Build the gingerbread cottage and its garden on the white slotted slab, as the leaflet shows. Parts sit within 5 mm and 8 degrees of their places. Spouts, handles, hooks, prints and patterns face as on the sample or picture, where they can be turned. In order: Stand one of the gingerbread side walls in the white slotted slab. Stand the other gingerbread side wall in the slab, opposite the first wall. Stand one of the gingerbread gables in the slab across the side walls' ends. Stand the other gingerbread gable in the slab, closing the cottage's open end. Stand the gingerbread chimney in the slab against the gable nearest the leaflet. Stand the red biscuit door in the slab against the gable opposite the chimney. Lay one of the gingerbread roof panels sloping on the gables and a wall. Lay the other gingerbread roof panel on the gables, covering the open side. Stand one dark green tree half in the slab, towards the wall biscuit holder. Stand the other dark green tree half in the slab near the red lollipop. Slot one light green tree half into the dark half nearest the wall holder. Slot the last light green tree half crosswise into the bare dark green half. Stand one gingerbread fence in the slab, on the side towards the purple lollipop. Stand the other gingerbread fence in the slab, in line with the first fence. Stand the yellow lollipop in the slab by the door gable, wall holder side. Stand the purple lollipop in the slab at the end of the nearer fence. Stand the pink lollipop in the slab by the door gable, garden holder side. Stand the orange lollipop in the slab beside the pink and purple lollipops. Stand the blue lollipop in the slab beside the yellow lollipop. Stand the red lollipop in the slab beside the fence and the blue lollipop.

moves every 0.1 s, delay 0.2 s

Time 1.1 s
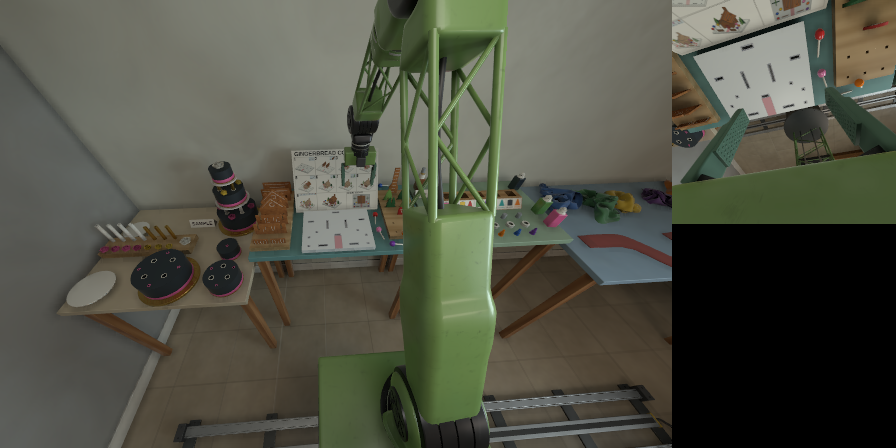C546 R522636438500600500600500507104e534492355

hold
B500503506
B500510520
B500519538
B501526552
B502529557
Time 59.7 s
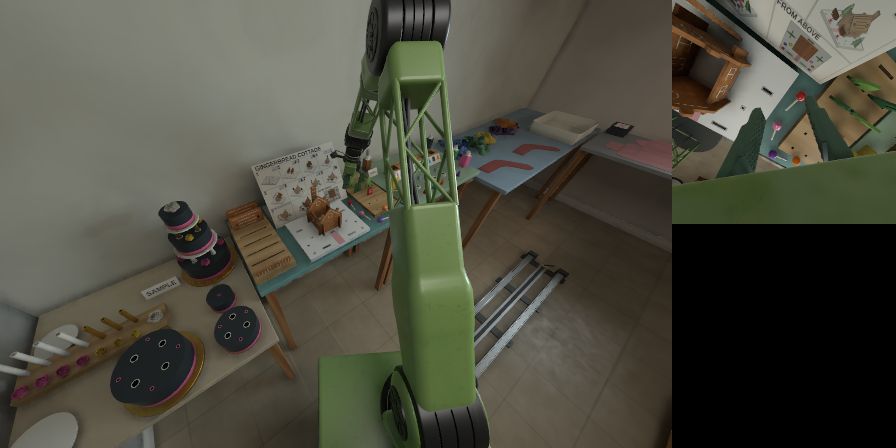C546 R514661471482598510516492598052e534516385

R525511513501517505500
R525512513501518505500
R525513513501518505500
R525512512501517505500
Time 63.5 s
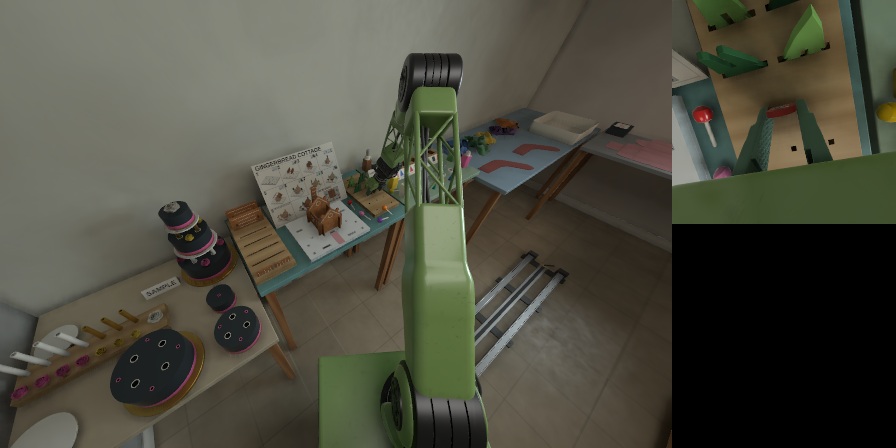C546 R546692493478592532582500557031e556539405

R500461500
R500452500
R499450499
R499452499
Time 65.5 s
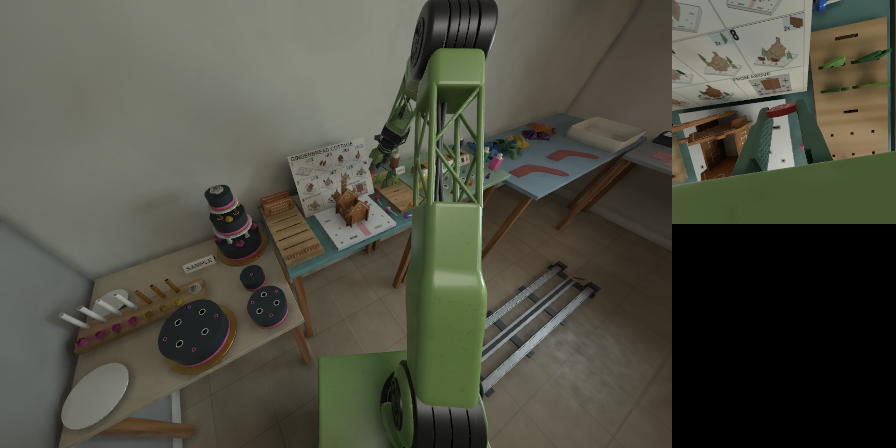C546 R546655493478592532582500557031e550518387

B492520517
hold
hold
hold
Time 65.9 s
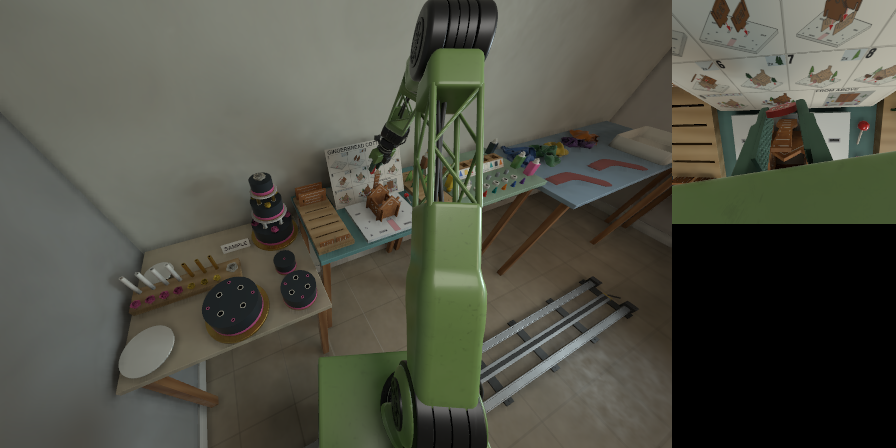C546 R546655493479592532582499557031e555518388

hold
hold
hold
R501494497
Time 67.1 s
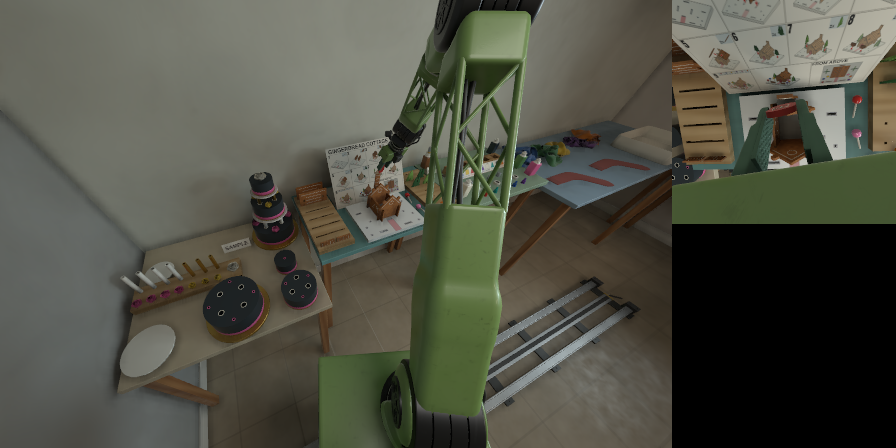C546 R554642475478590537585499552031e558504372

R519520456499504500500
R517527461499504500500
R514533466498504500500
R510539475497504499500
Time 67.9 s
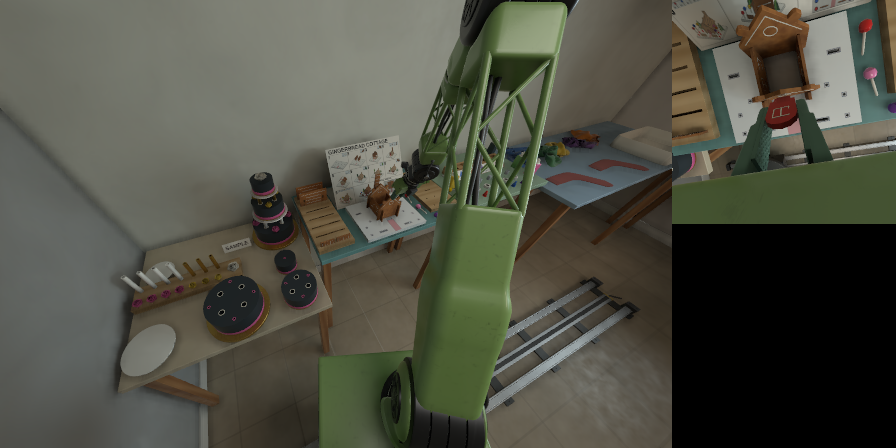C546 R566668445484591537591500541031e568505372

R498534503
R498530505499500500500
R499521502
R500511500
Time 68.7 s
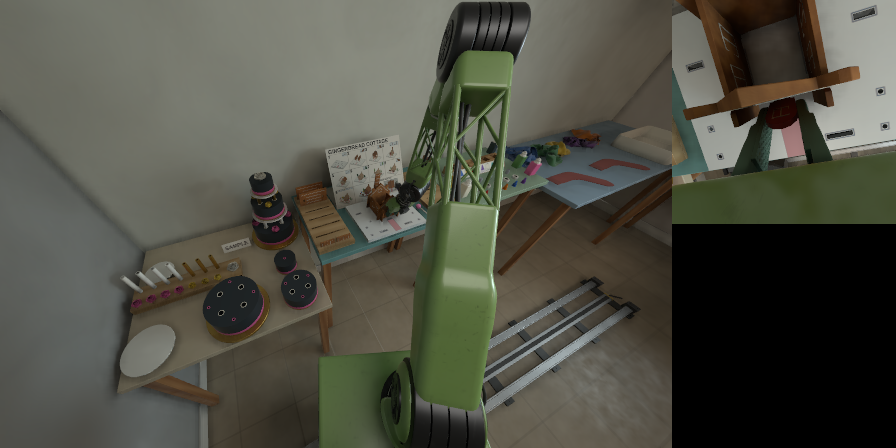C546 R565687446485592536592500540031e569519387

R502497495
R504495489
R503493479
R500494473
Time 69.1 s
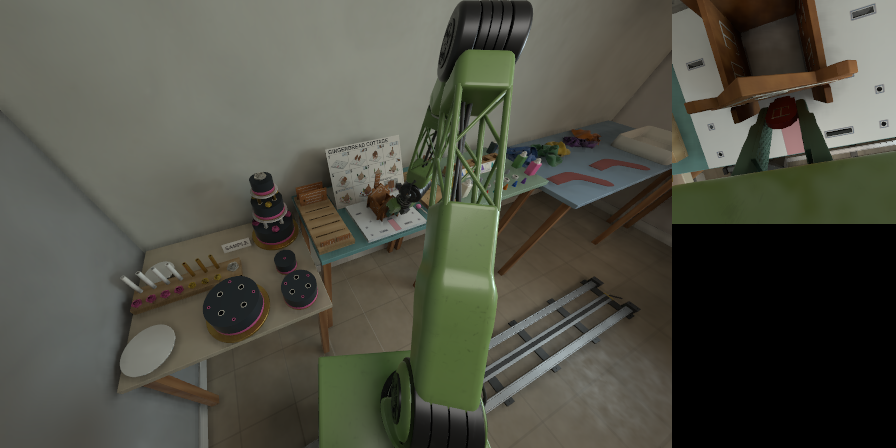C546 R566686444485592536592500540031e569518386

R498497475
R497501483
R497503492
hold
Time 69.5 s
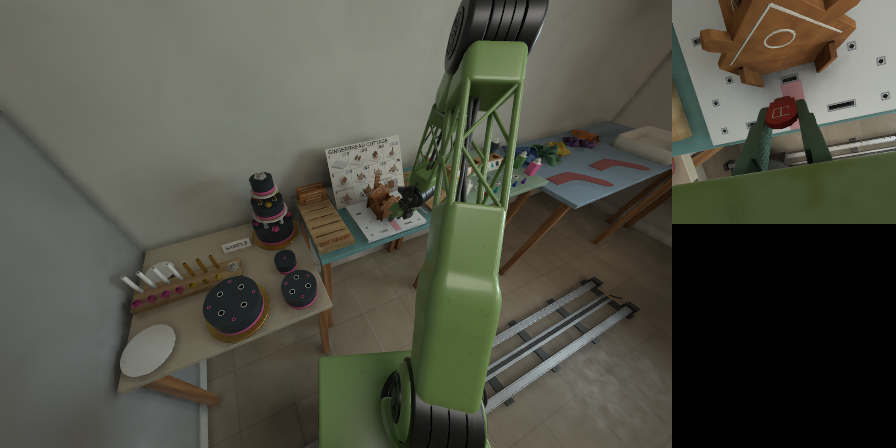C546 R566685435485592537592500540031e570515382

hold
hold
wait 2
B498508496
B493522489
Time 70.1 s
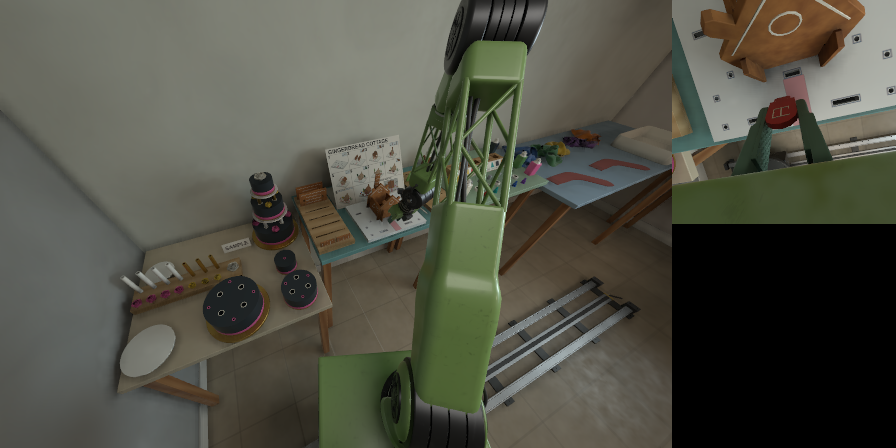C546 R565685434485592536592500540031e570515383

B487536481
B482547476
B480552474
B480550474
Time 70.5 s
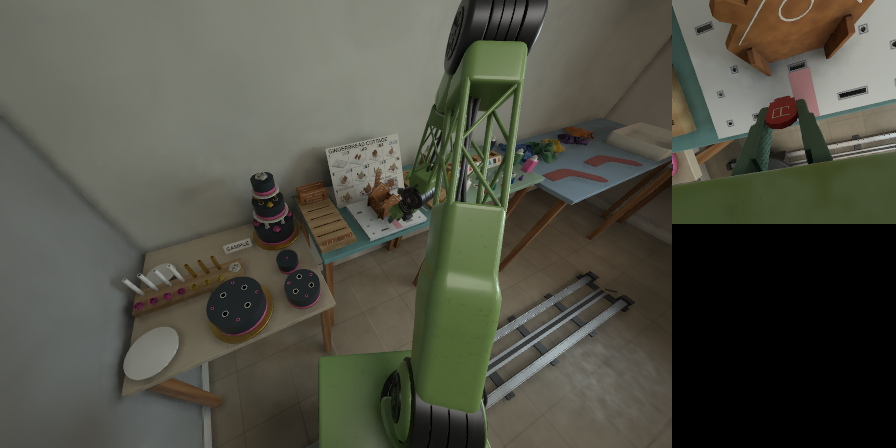C546 R565685434485592536592500540031e568515381

B481543477
B486531483
B492517491
hold
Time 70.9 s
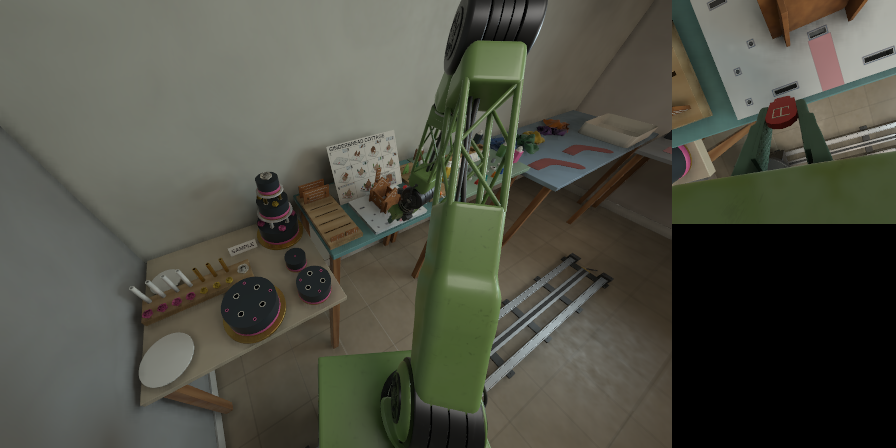C546 R565685434485592536592500540031e570515383

hold
hold
R500500500
hold
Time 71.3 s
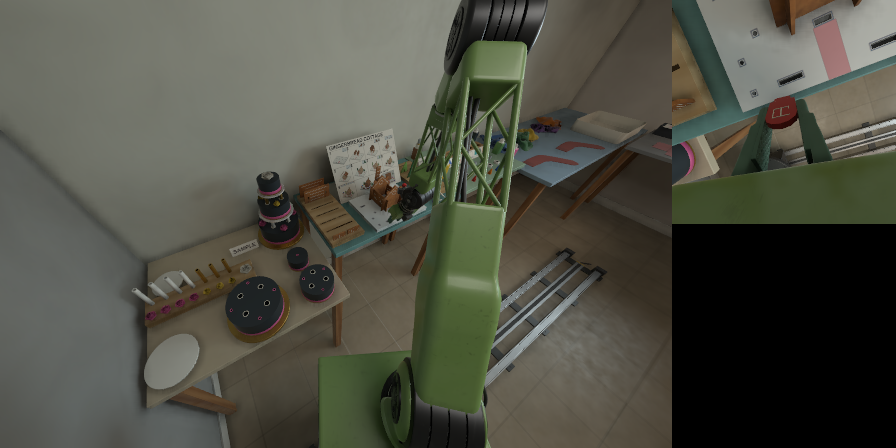C546 R565685434485592536592500540031e570515383

hold
R500499501499500500500
R500499503498499500500
R499500504495499500500
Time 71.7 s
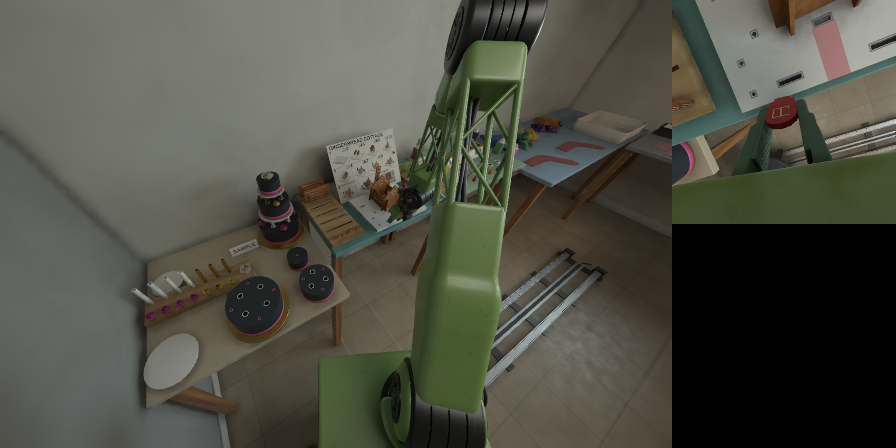C546 R565685434485592536592500540031e570515382

R500502504494498499500
R501502505495498498500
R502501506495498497500
R501500507496498497500
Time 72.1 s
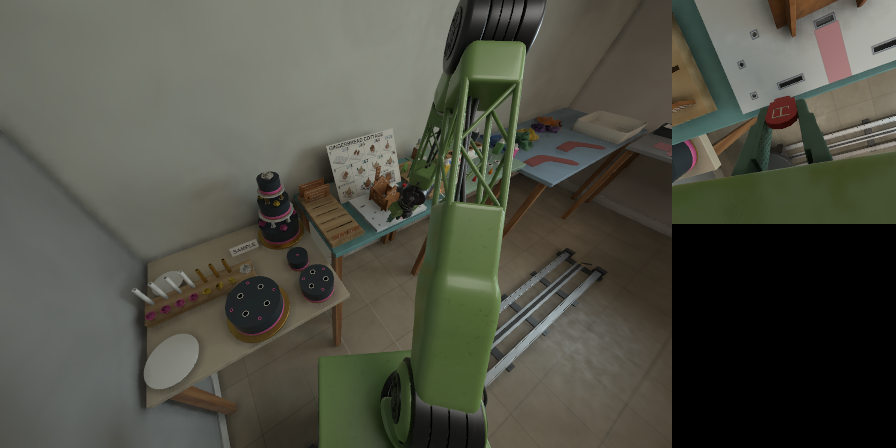C546 R565685435484594530591502541031e569515383

R501500507497498498500
R501499507497498499500
R500499506497497499500
R500499505497497498500
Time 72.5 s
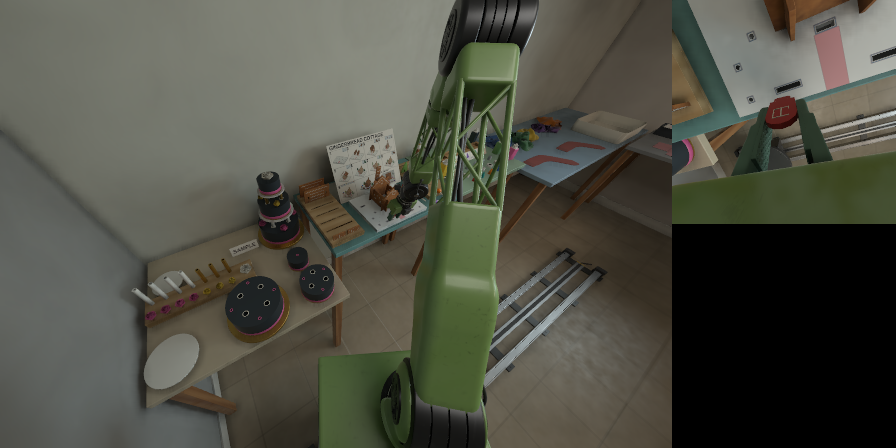C546 R566685438487596524590501544031e568516384

R500499505496498498500
R500499504495498498500
R500500504495498498500
R500502503494498497500
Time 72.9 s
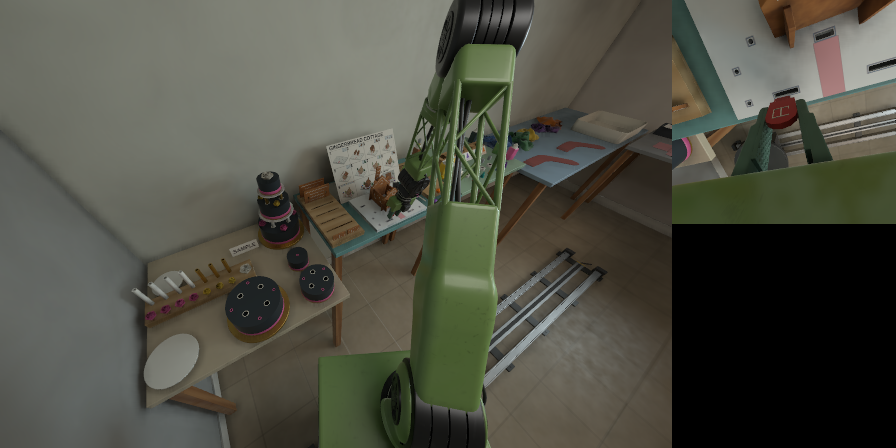C546 R566685441489598518588502547031e566517385

R501503502494498496500
R502504501495499495500
R503506501496499495500
R501508500
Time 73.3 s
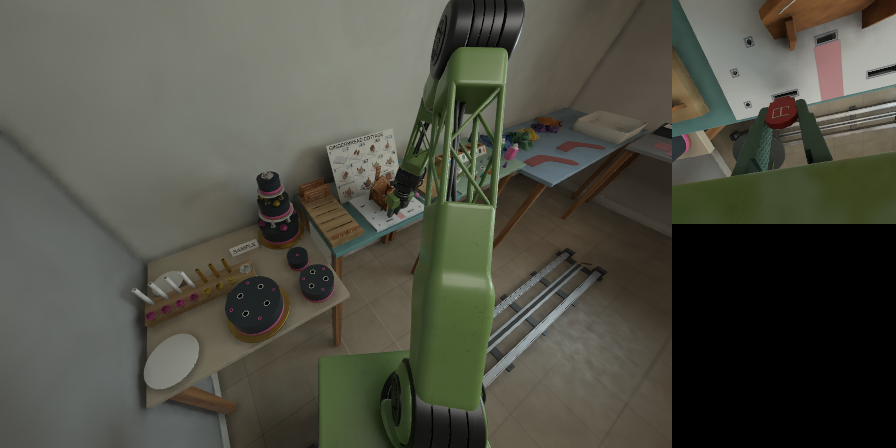C546 R566685442492599510587502550031e564518387

R500507500
hold
R500501500
hold
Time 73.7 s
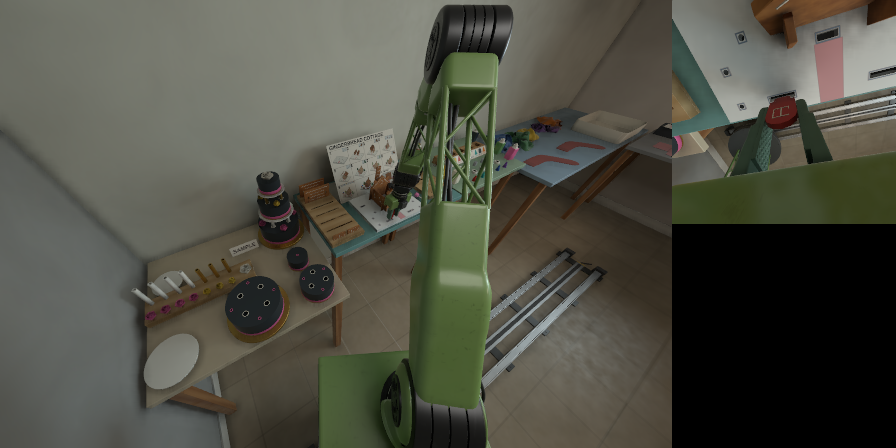C546 R567688442496600507586500551031e563520389

hold
R500501500
R500503500
R500506500
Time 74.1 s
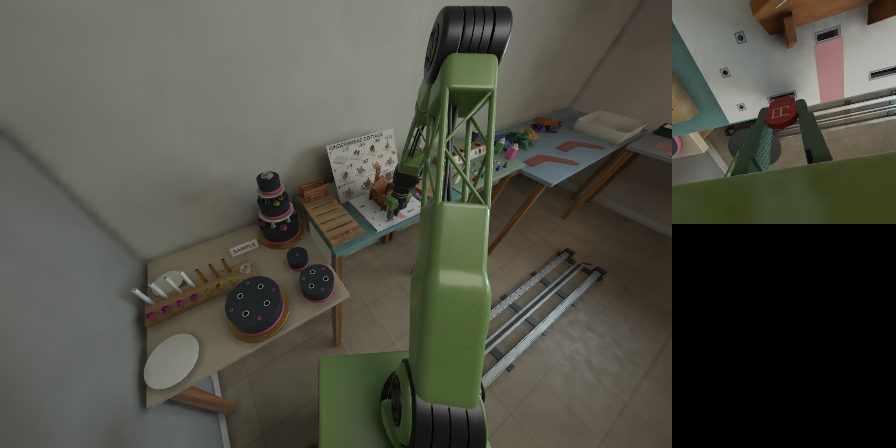C546 R567689442496600507586500551031e563521389

R500508499
R500509500
R500508500
hold
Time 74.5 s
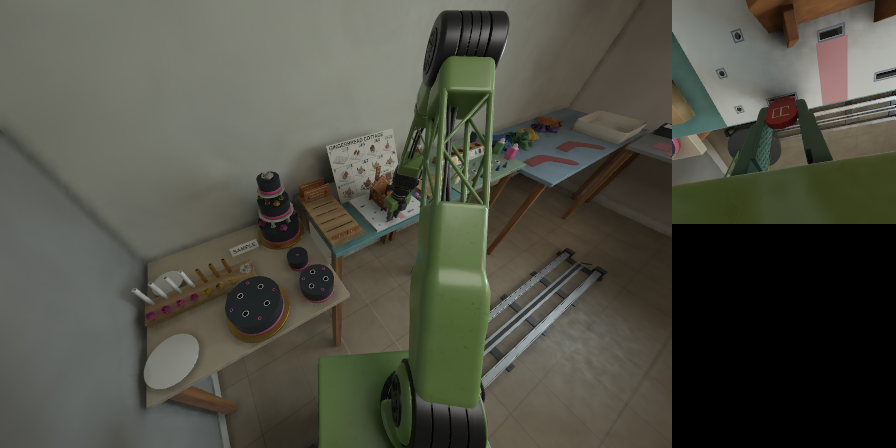C546 R567691442496600507586500551031e563522391

R500501500
hold
hold
R500500500500500500515
hold
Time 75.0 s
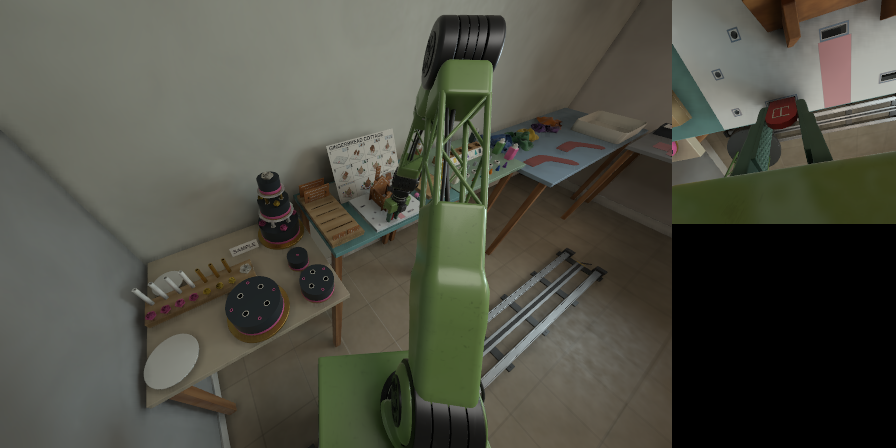C546 R567693442496600507586500551031e563524392

hold
hold
hold
hold
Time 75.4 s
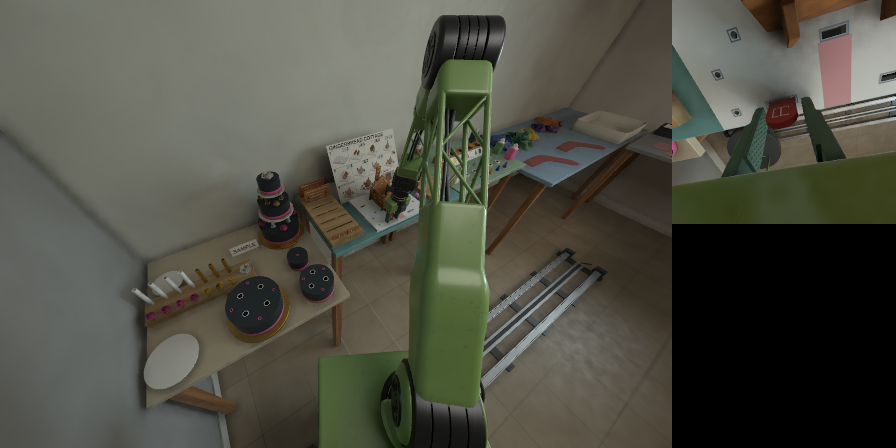C546 R567693442496600507586500551046e563524392

R500499500501500501500
R499499501503500502500
R499499501504500503500
R499500501505500503500
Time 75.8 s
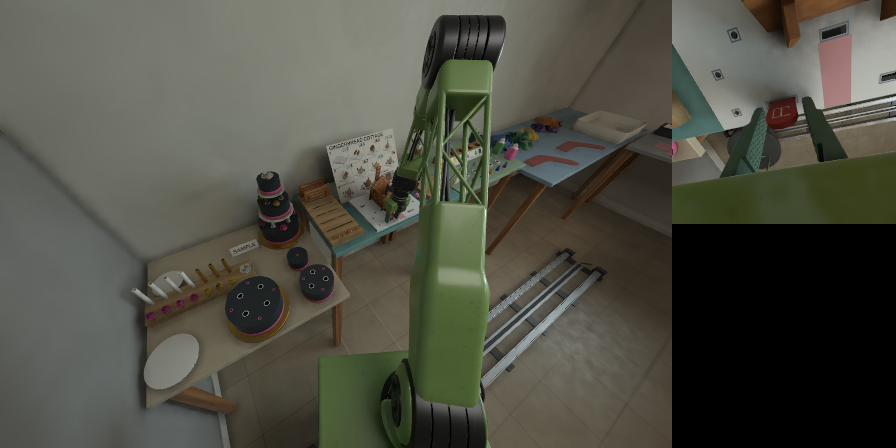C546 R567693442495600508586500551046e564523392

R499499501505500502500
R500499501504500502500
R499499501503500502500
R500500501504500503500
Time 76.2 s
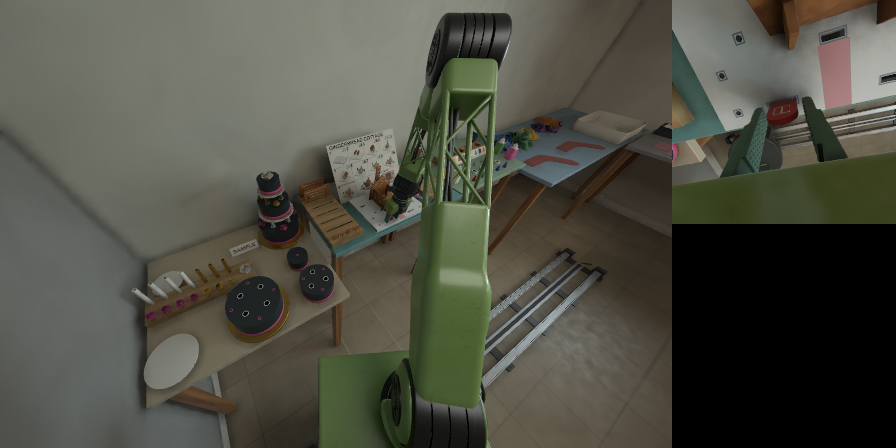C546 R566692443492599515586500551046e566523391

R500499502504500502500
R500499501504500502500
R499499500504500503500
R499499501505500503500
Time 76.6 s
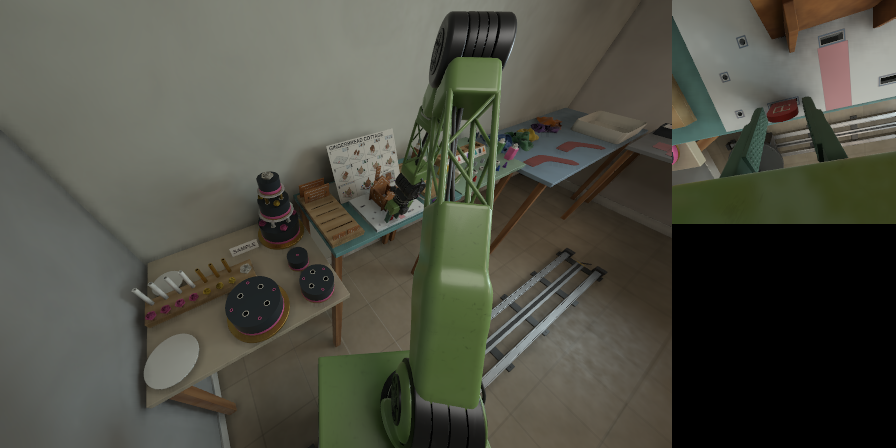C546 R566692443489597520586500550046e567522390

R500499502505500503500
R499499501504500503500
R500499501504500503500
R500499502505500502500
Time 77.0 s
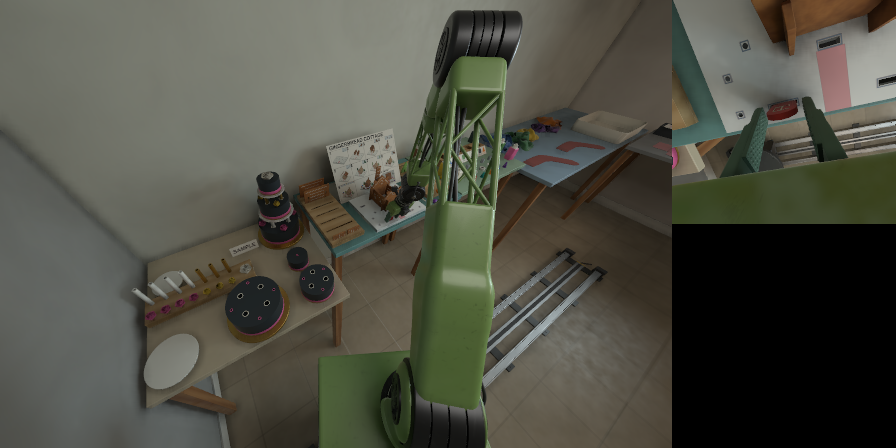C546 R566692443484595526586500550046e569522390

R499499502505500503500
R499499501504500502500
hold
R500500500
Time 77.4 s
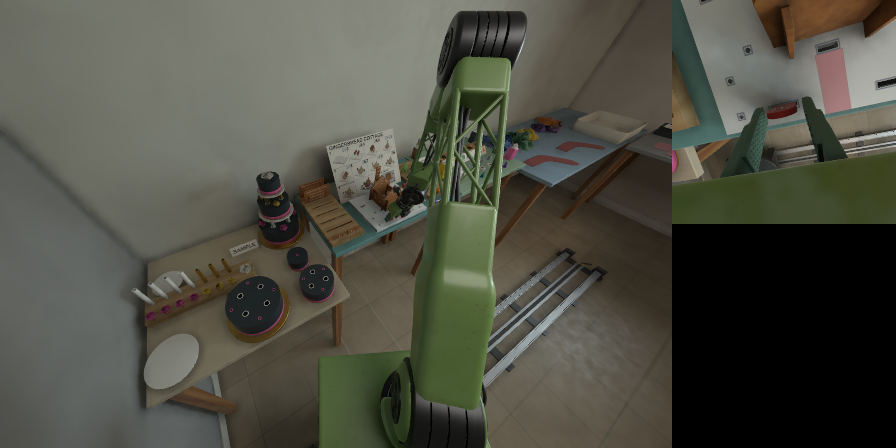C546 R565691444481593533586500550046e571522390

hold
hold
hold
R499500500502500502500
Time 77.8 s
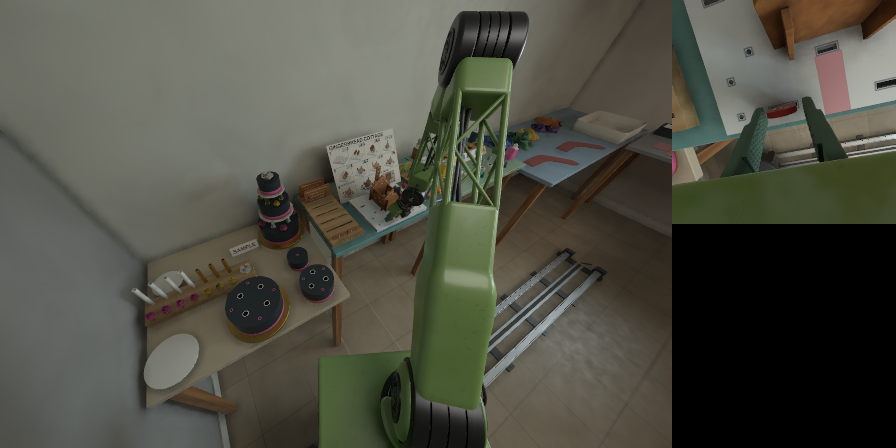C546 R566691444481592534586500550046e571522390

R499500500504500503460
R500500500503500501460
R500500500501500500460
R500500500501500500464
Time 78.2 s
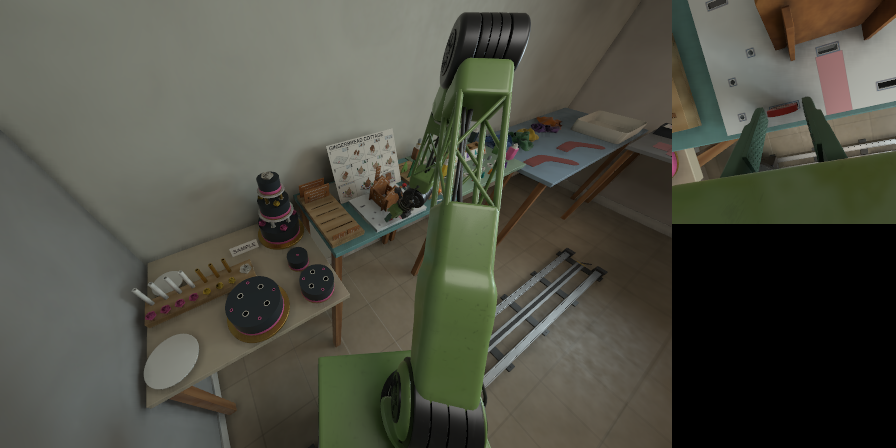C546 R565691444479590537586500550036e572523390

R501500500
R500500500500500500500
hold
hold
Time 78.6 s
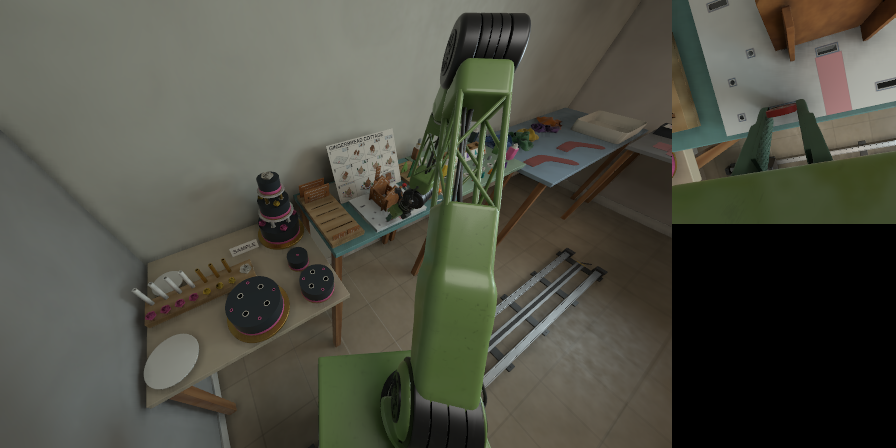C546 R565691444479590538586499550031e573523390

R501497500
R501494500
R500489499
R500485500
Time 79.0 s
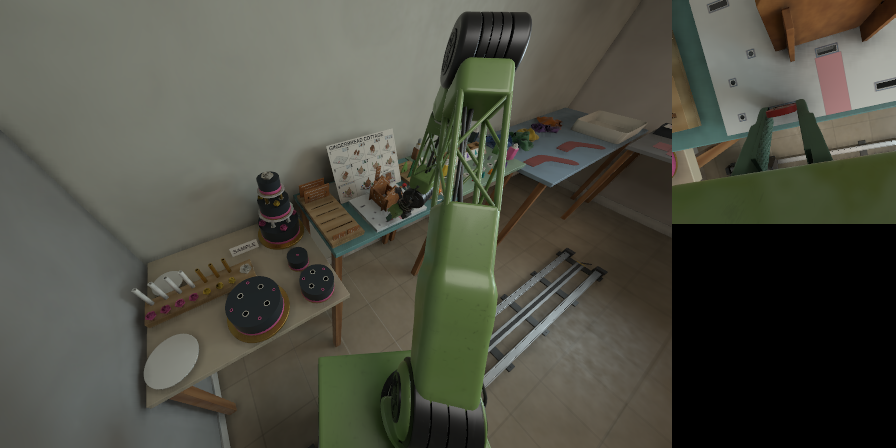C546 R565690444479590537586499550031e573522389

R503482505
R506482513
R510484523
R513488531
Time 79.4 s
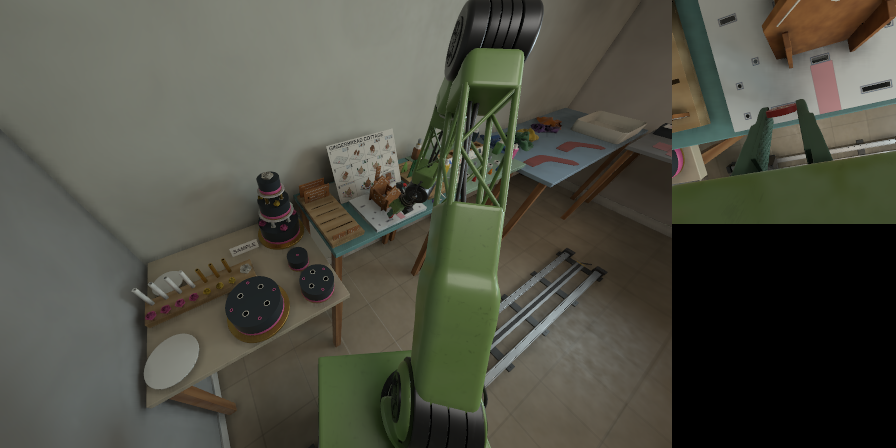C546 R567683447479590537586499550031e572517385

R514496536499500499500
R511505535498500499500
R506510527498500499500
R502512517
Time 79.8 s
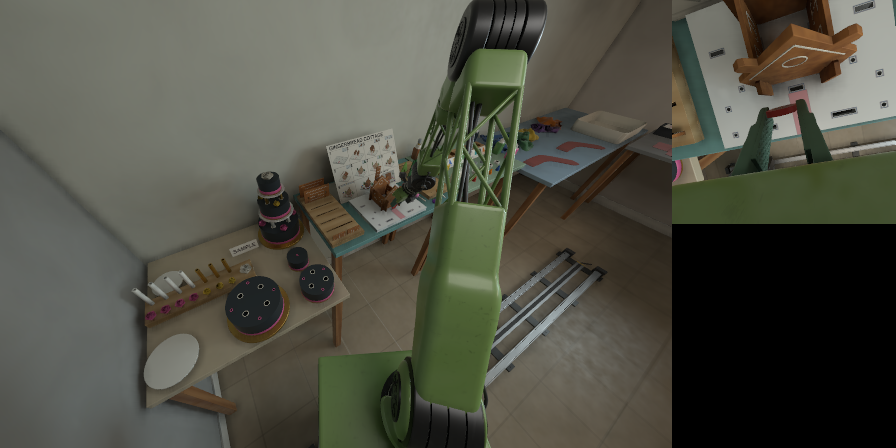C546 R572681461479591535586500551031e574520387

R500512508
R500512502
R500507500
hold
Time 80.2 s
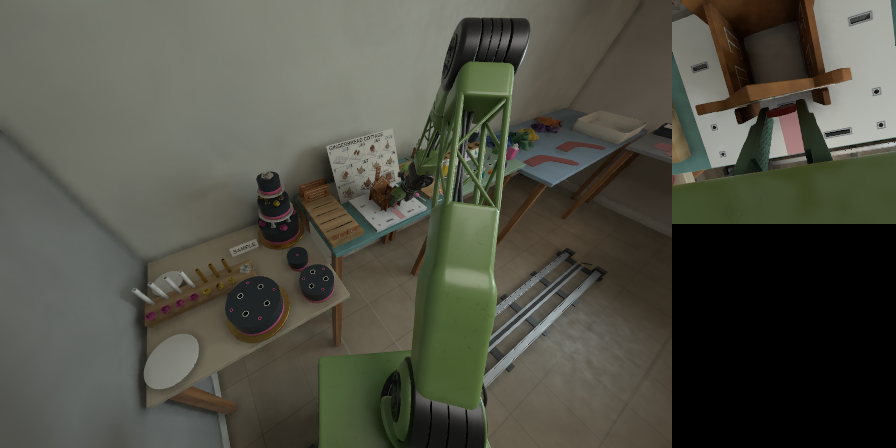C546 R572686465480592535586500551031e574525392

hold
hold
R500501500
R500503500501501500500
R500506500
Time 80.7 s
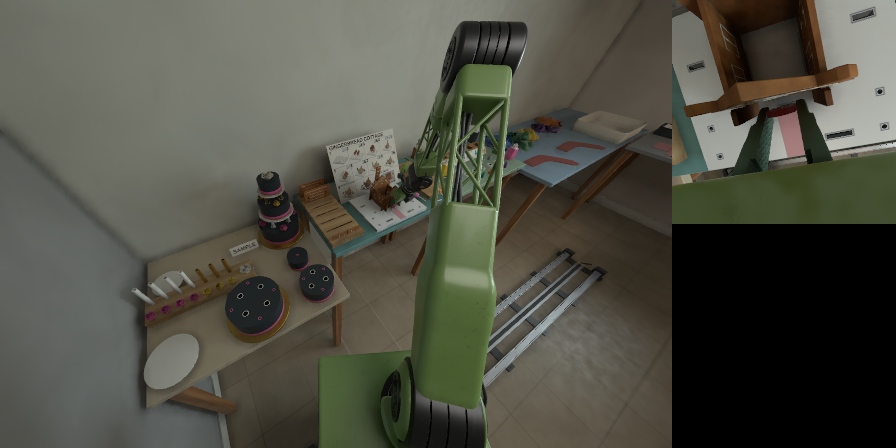C546 R572687465480591535586500551031e575526392

R500508499500500501500
R500509500
R500507500
R500504500
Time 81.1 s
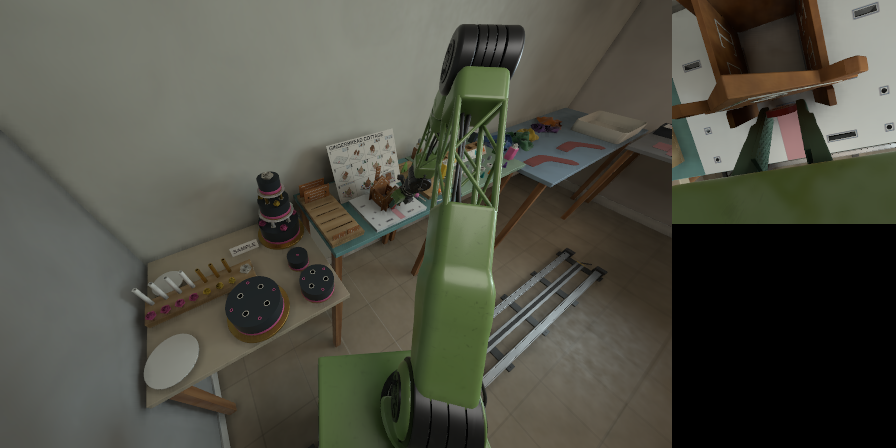C546 R572689465480591536587500550031e575527393

hold
R500501500
hold
R500501500500500500512
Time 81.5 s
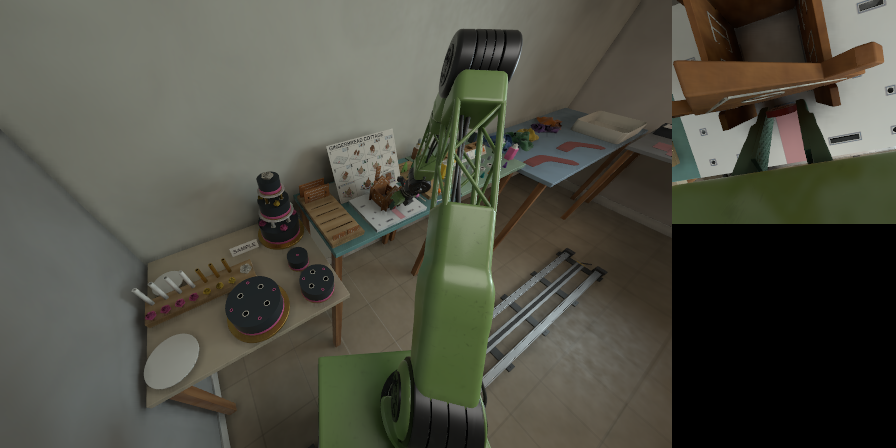C546 R572691465479591536587500550031e575529395

hold
hold
hold
hold
hold
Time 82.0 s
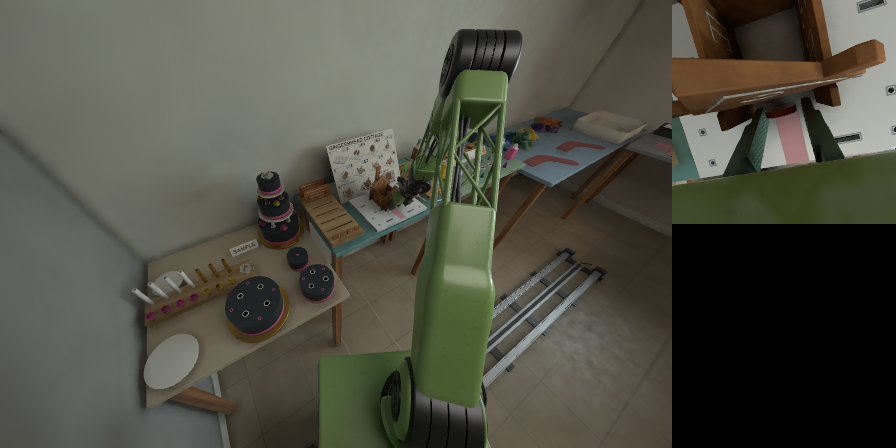C546 R572691465479591536587500550043e575529395

R501495498
R502489496
R504479492
R505471488500500499483
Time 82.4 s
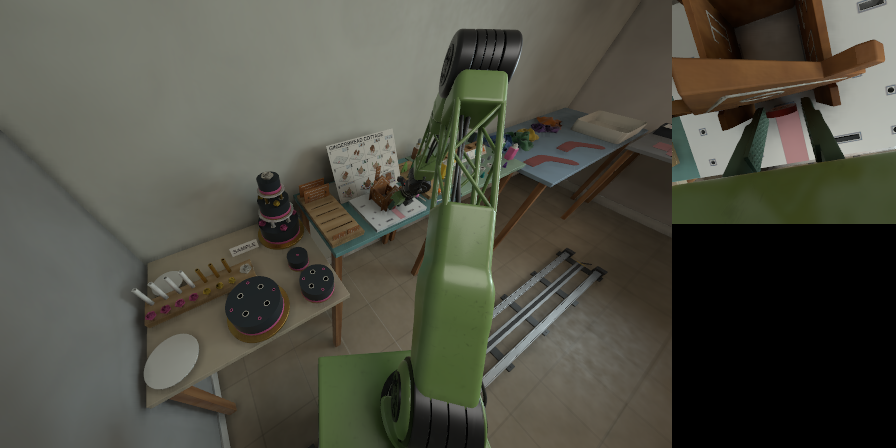C546 R573690464479591536587500550043e576527393

R502464485500497499500
R497460485499494498500
R490462486499490497500
R482464488499486496500
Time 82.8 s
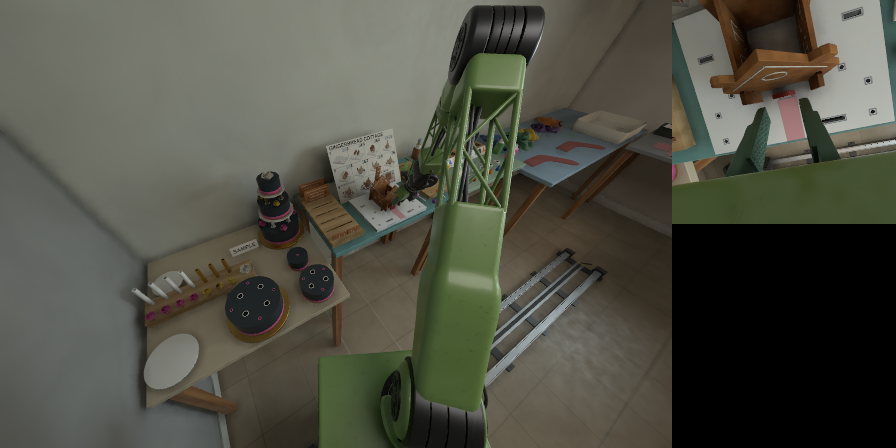C546 R574679460479591536586499552033e575519386

R473468491498484495500
R467471495498483495500
R462480500498482495500
R460489505498483495500
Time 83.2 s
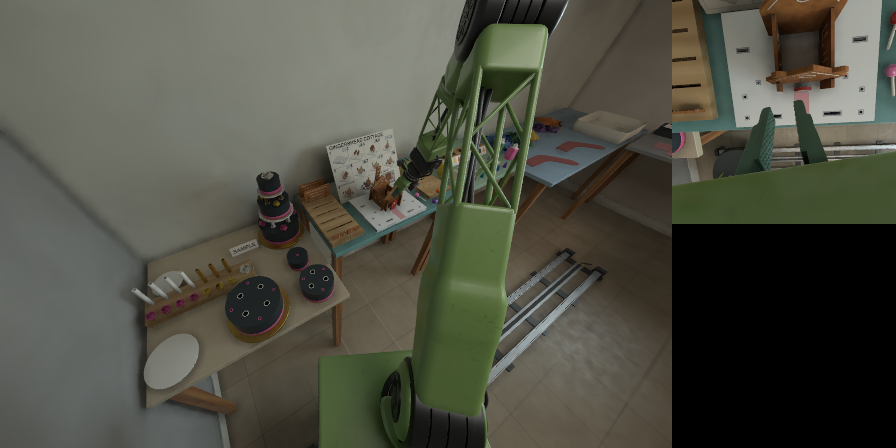C546 R567663455479593530574496567026e568507375

R458498510498483495500
R458503512499482495500
R459508514499482495500
R460510515498483495500
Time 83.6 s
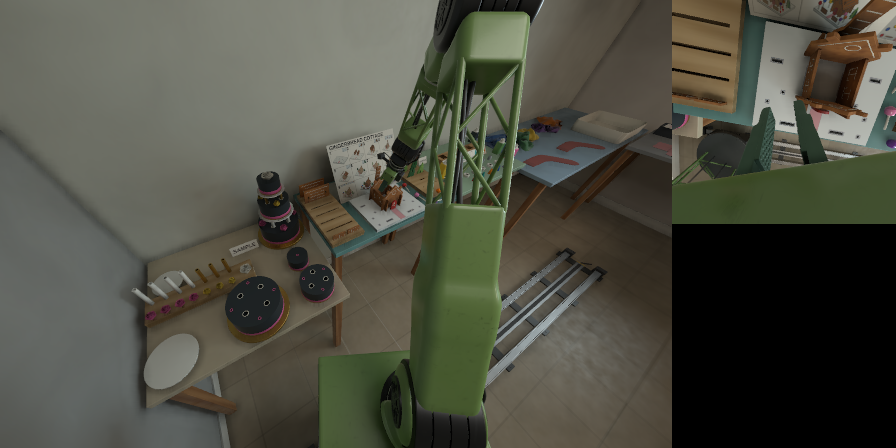C546 R550657457479595522554492584026e557505373

R461511515498483495500
R462511515499483495500
R462510514499483495500
R462510515499483495500
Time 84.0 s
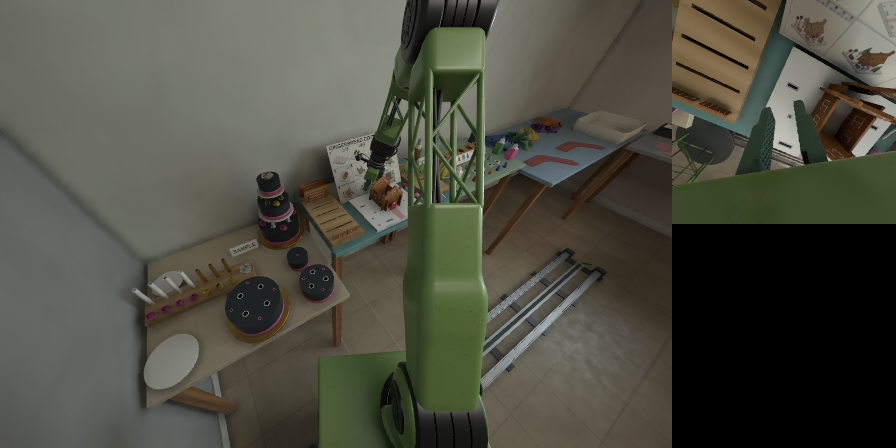C546 R532661463482597514530491595026e545510380

R462509514499483496500
R462508514499483496500
R462507514499482495500
R461507513498482495500
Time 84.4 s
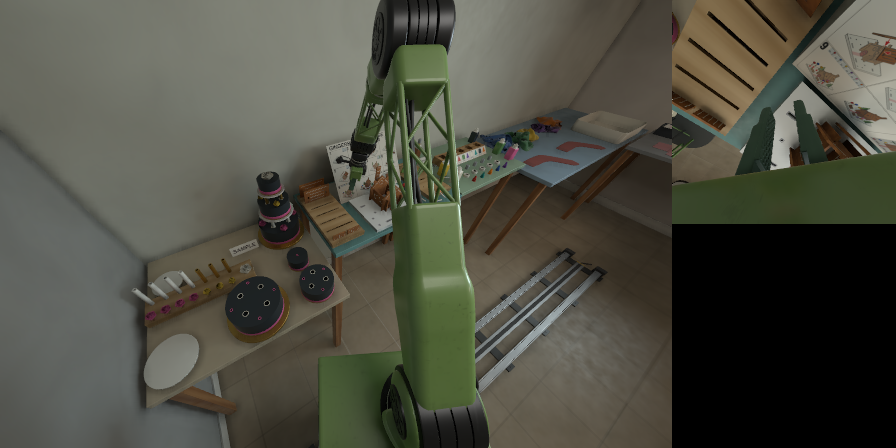C546 R514666470487599508501492600026e530519388

R462506512499483495500
R463506513499483495500
R463505513499483495500
R463505512499484495500
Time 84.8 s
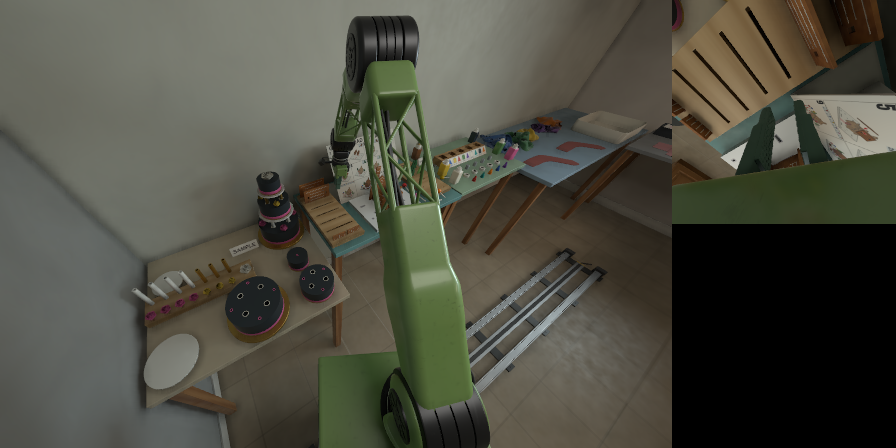C546 R497669475493600503474495596026e518527392

R464504511499486496500
R465505511499490498500
R474505509500494499500
R484505505
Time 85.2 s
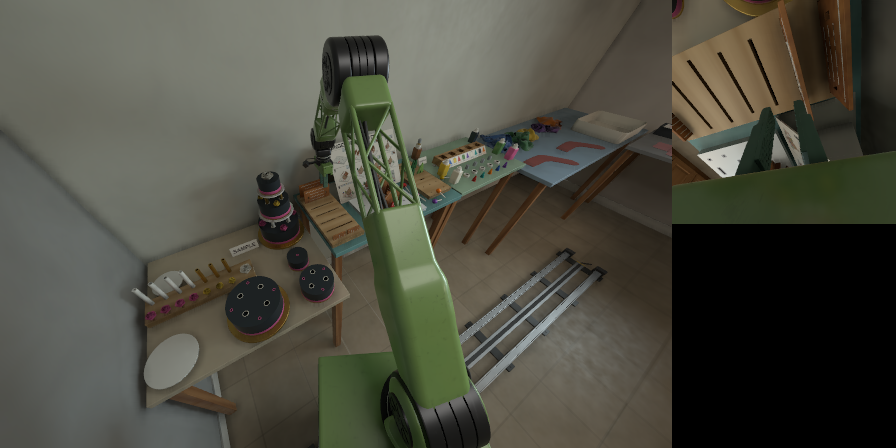C546 R482671480500600500453500588026e506534396

R493507502
R498510501
R500507500
hold
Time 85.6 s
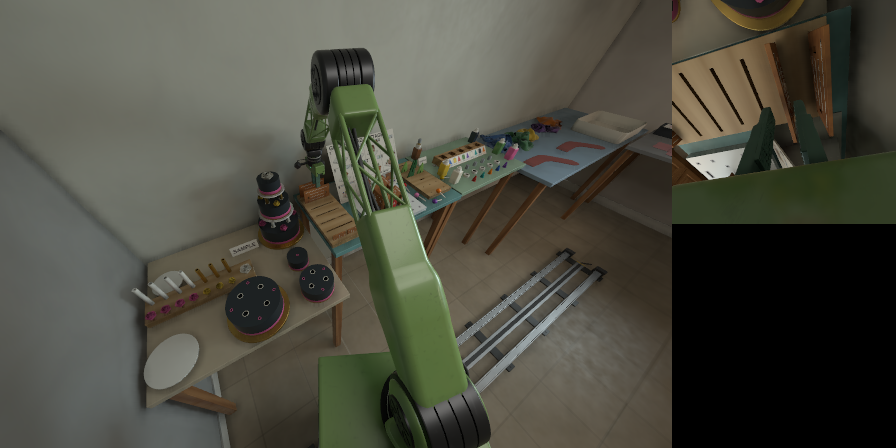C546 R475674482500600500450500586026e503538397

hold
R500505500
R500511500
R500515500
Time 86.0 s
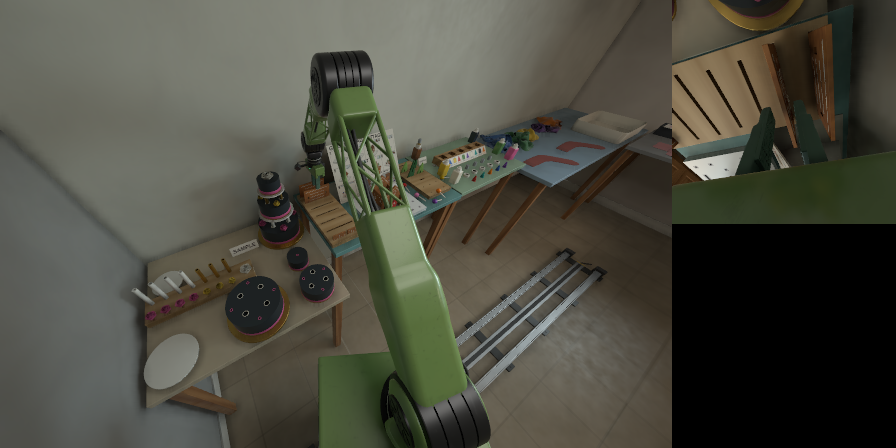C546 R475675482500600500450500586026e503538397

R500515500
R500512501
R500509500
hold
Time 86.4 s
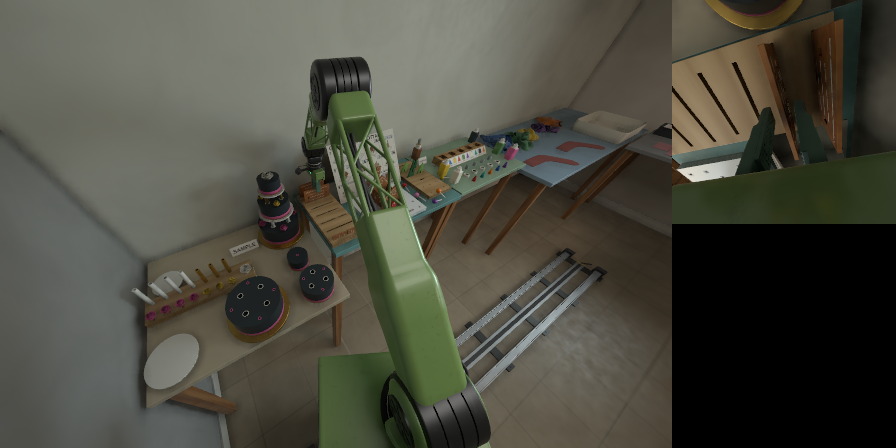C546 R475682482500600500450500586026e503542400

R500501500
R500500500500500500474
hold
R500500500
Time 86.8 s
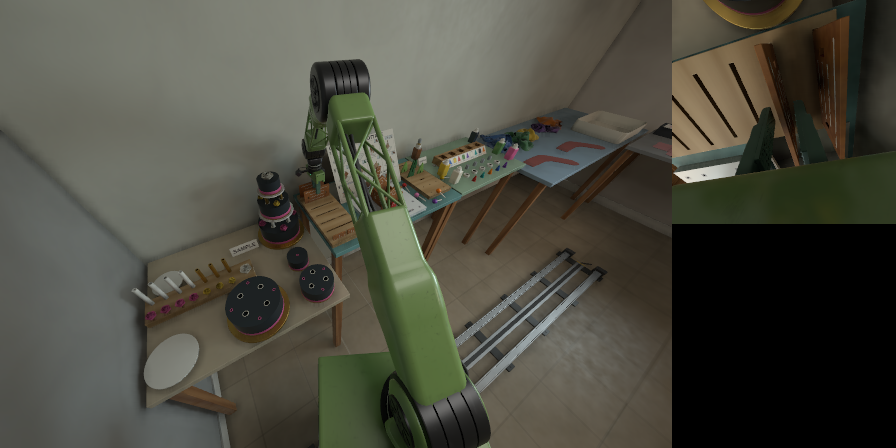C546 R475683482500600500450500586026e502542400

hold
hold
hold
hold
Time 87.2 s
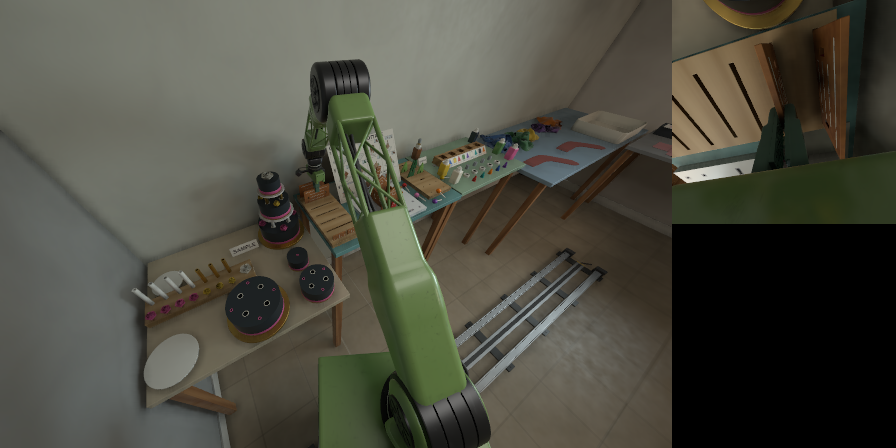C546 R475683482500600500450500586005e502542400

hold
R500497500
R500493500
R500486500
R500480500
R502474499498503500500
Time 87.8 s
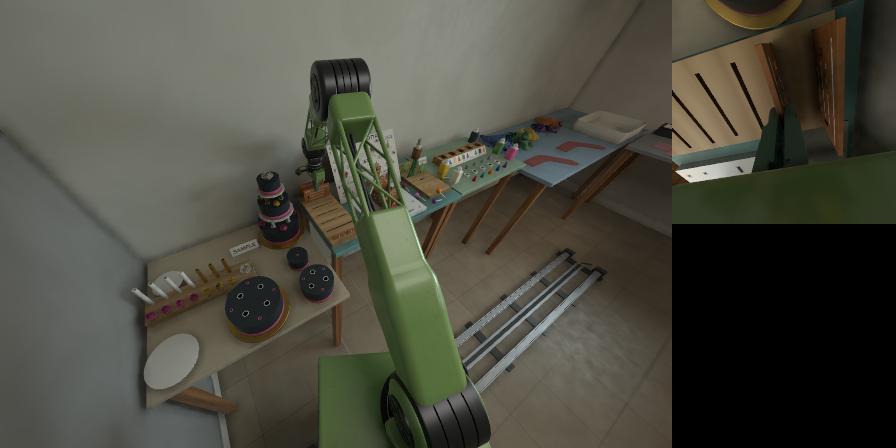C546 R475680482500600500450500586005e503541399

R504472497496507501500
R508475496494511502500
R512478495493514502500
R516482494492515502500
